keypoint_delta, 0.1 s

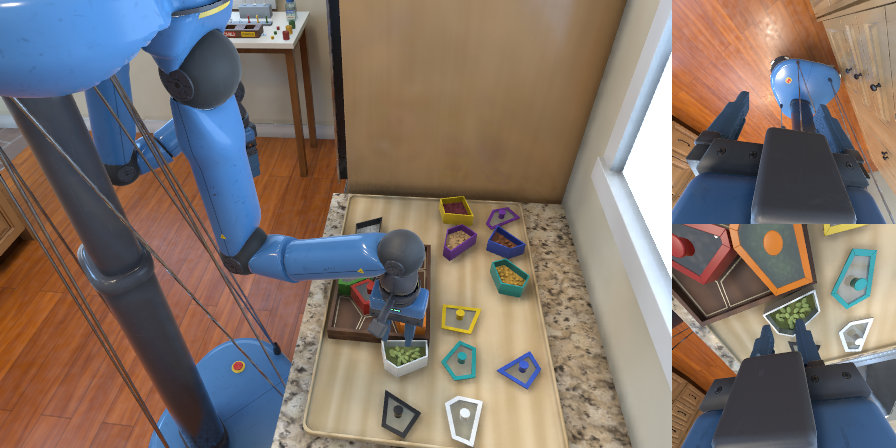R 74 789 556, 1 100 1, 95 0 -31, 33. L -298 795 1147, 0 100 0, 61 0 -79, 94. Base. Camera 882, -4 67 74, 100 5 0

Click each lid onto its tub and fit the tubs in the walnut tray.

R497517440500499503495499491 L500500500500500500500500500 B500500500
